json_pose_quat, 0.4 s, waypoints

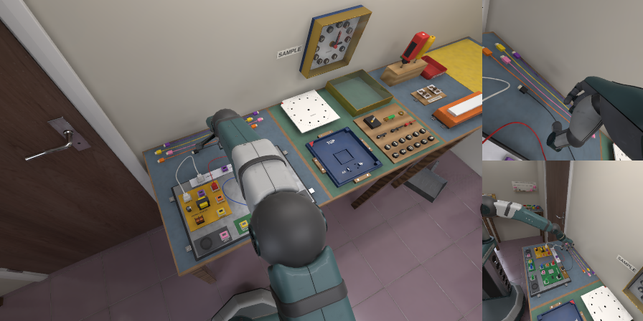R -18 743 81, 6 1 -100, -17 99 0, 26, tips 16 18 108, 16 74 108, 6 44 74. Base. Head 77 58. Camera -45 240 742, 11 51 -85, 98 -22 0
{"arm": {"position": [-0.018, 0.743, 0.081], "rotation": [0.030, -0.084, 0.996, 0.003], "gripper": 0.026, "thumb": [0.016, 0.018, 0.108], "index": [0.016, 0.074, 0.108], "middle": [0.006, 0.044, 0.074]}, "base": [0.000, 0.000, 0.000], "head": [1.350, 1.019]}

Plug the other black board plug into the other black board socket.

{"arm": {"position": [-0.057, 0.752, 0.061], "rotation": [0.034, -0.075, 0.997, 0.004], "gripper": 0.011, "thumb": [0.017, 0.029, 0.106], "index": [0.018, 0.064, 0.107], "middle": [0.007, 0.044, 0.073]}, "head": [1.348, 1.019]}
